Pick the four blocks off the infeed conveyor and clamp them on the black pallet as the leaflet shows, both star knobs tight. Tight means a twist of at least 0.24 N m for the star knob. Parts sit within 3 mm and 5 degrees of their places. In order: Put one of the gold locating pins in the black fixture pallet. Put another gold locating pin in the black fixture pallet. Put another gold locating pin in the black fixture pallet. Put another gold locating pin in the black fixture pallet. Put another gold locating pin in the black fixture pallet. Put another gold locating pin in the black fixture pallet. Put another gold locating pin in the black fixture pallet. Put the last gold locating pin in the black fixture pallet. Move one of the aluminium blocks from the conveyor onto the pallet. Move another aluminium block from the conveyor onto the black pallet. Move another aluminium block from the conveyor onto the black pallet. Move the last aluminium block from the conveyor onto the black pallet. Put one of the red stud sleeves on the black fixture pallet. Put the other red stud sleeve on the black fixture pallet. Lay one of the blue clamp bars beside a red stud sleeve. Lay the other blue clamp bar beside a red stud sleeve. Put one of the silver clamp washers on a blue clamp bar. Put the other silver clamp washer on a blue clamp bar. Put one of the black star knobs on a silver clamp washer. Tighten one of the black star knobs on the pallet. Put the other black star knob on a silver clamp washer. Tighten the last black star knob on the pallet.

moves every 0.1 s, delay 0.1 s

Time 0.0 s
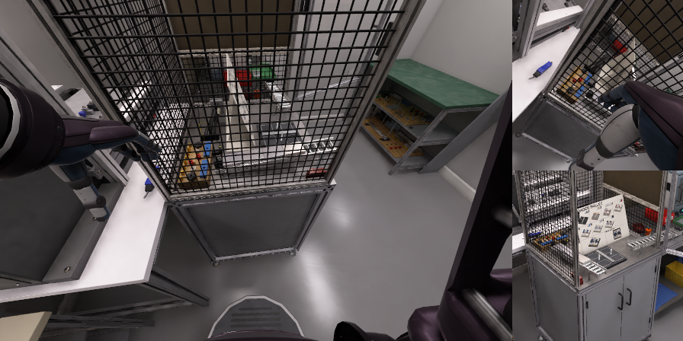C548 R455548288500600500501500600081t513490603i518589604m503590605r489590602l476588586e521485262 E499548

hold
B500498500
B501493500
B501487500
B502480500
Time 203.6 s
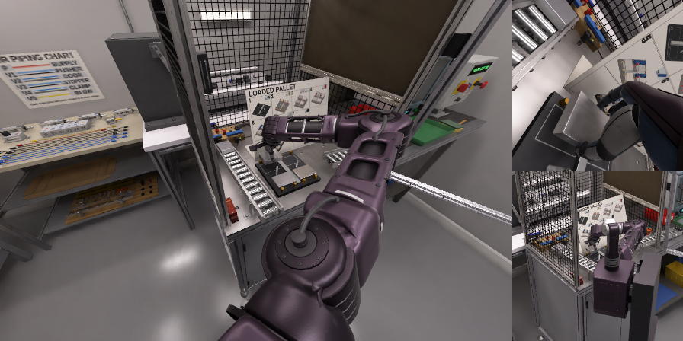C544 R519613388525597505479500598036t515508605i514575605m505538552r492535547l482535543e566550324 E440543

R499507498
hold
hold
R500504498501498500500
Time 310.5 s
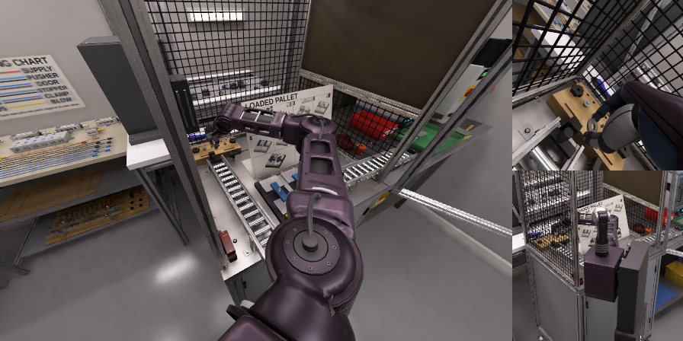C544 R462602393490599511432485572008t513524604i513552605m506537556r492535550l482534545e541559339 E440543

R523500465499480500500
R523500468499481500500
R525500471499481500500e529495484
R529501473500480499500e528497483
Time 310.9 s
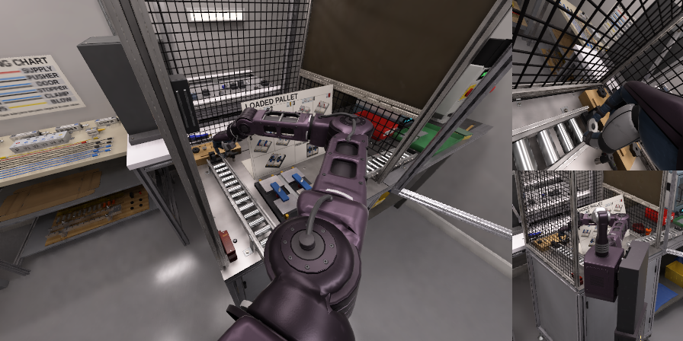C544 R474602376488599508413485547008t513524604i513552605m506537556r492535550l482534545e559555330 E440543

R536501475502481498500
R544502478504482498500
R550503484506485498500
R553503489507487498500
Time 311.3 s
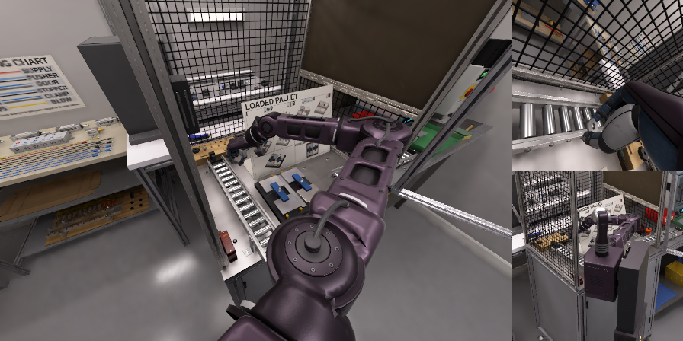C544 R490602366488599509403486521008t513524604i513552605m506537556r492535550l482534545e573553318 E440543

R554503492507488498500
R554503493508489497500e526510466
R554503493508490497500e523512467
R554503493508490497500e519512467
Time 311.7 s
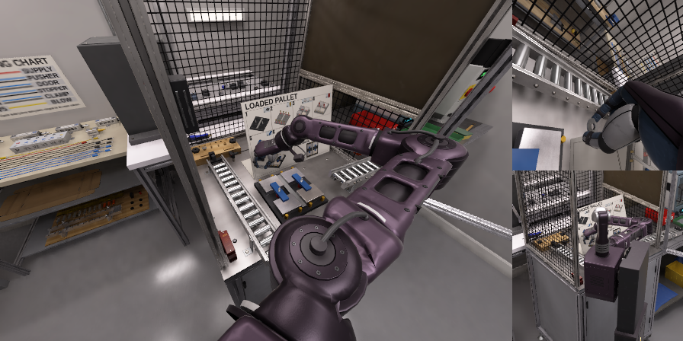C544 R511603363489598518401488505008t513524604i513552605m506537556r492535550l482534545e581555307 E440543

R554503494508489497500e515514470
R553504494508489497500e512512473
R549510495507491498500e508512479
R540515496506493498500
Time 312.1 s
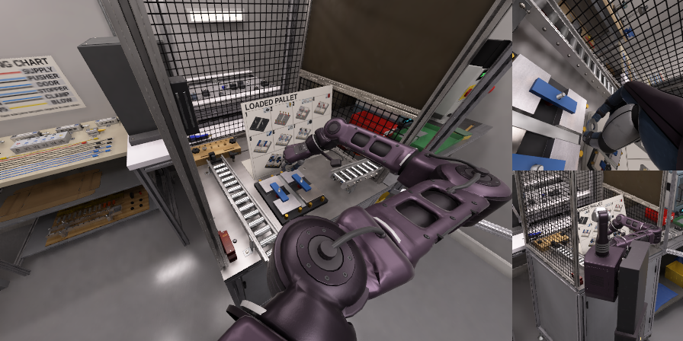C544 R534605360489595528401492488008t513524604i513552605m506537556r492535550l482534545e588560293 E440543

R524519497503495498500
R508520499
R500513500
hold
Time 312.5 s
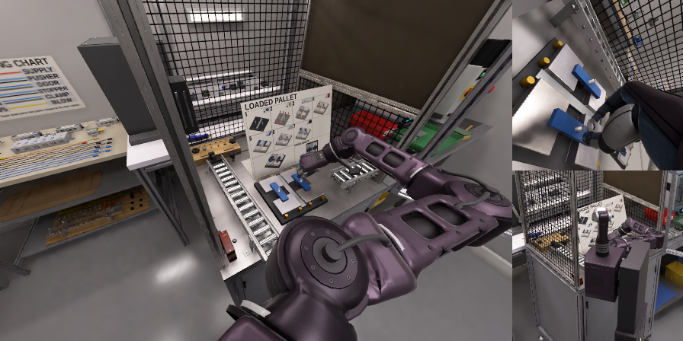C544 R546613358488594532402494480008t513524604i513552605m506537556r492535550l482534545e589566288 E440543

R499500499
hold
hold
hold
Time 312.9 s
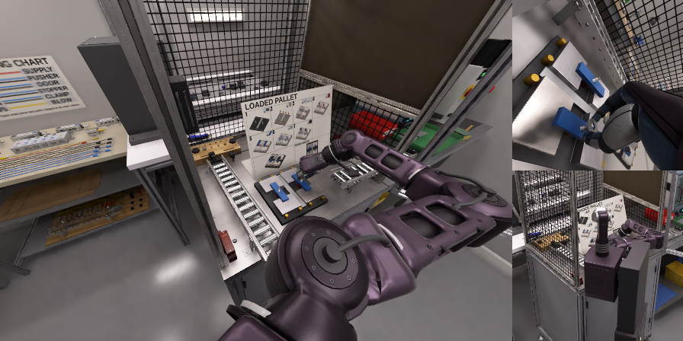C544 R546614358488594532402495480008t513524604i513552605m506537556r492535550l482534545e589566288 E440543

R498500501
R497500501501500500500
hold
hold
hold
